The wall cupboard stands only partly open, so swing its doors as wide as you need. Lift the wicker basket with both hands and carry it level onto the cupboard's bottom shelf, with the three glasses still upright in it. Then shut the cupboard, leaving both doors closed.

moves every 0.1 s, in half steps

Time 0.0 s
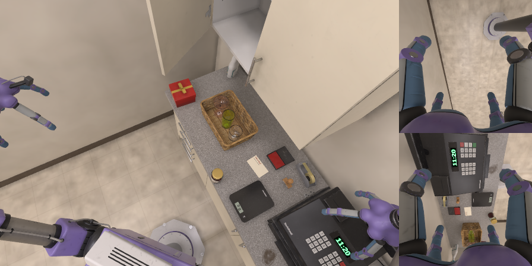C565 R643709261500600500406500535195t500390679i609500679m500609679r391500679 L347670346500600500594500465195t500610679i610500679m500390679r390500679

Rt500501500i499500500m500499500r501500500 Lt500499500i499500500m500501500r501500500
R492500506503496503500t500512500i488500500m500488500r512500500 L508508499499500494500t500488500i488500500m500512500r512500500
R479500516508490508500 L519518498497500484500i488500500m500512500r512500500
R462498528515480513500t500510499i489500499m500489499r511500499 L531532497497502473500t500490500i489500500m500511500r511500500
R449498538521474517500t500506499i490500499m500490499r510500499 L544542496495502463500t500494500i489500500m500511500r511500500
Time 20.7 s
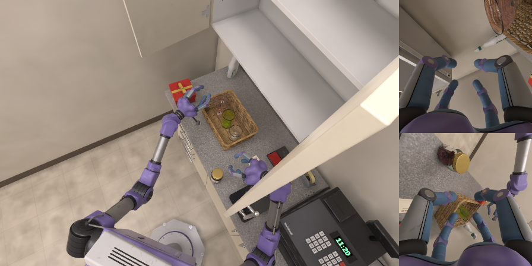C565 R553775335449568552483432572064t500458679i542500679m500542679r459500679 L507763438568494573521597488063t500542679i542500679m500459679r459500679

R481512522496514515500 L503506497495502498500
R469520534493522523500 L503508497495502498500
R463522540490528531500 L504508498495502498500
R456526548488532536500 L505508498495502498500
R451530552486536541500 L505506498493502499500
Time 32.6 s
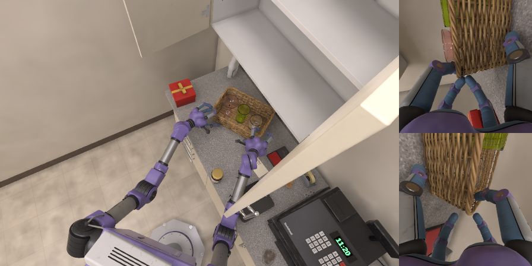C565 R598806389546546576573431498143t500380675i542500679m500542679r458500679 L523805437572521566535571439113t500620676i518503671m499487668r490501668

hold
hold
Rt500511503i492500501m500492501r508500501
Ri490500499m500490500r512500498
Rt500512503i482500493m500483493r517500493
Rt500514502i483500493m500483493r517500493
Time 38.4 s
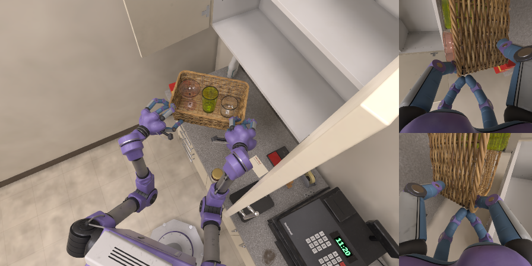C565 R550720367519548586570432523072t500423682i517499671m497515670r492499667 L464718389549523584551571451094t500603677i518505672m499489667r491501667

R453388477507494501500 L451388449504490498500
R459382477507496501500 L458382460503494497500
R463376477506500499500t500487494 L466378478503500497500t500483503
R471372478504508500500t500489494 L478374495504504498500t500475504
R478378479505512502500t500488494m505490493 L490380513504510498500t500468504
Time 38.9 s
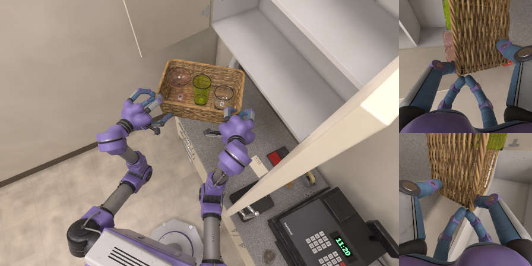C565 R541690362520548586570432522077t500415677i517497672m497512668r492497667 L456689383548524584551571451093t500600677i519503673m499487668r491500668

R486390482505514502500t500494498m505492494r509503494 L501390526503512497500t500468504
R494410487504516500500t500500501 L511410535505514496500t500470503i484498489m507515489r509501494
R500428491504516498500t500503503 L518428536507514497500t500474503i483498488
R504448494503512501500 L519448533509510496500
R505462496503508501500 L518464525508506494500
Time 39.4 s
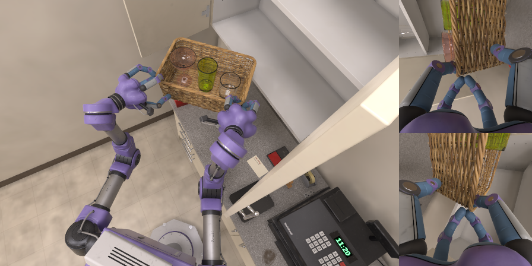C565 R542672360530547583572432512077t500415679i517497671m497512667r492497667 L460670392559525576543570443081t500588680i520502673m499487668r491500668

R505476496502506499500 L514478516508502494500
hold
L500496500
hold
R497496499
hold
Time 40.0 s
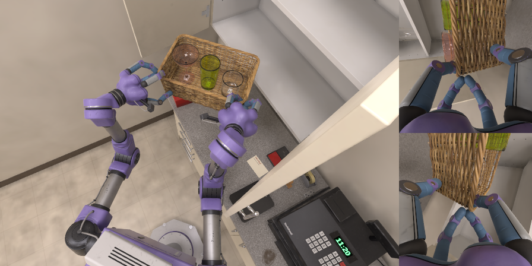C565 R543670360533546582572431510077t500415679i517497671m497511667r492497667 L461669394561525575542570442081t500587680i520502673m499487668r491500668

R499494498 L502496499
R504490498503502501500 L510490509507500497500
R510482498503506501500 L522484521507504497500
R517478499500510500500 L534482533506506495500
R526474499500514500500 L547482542506510495500
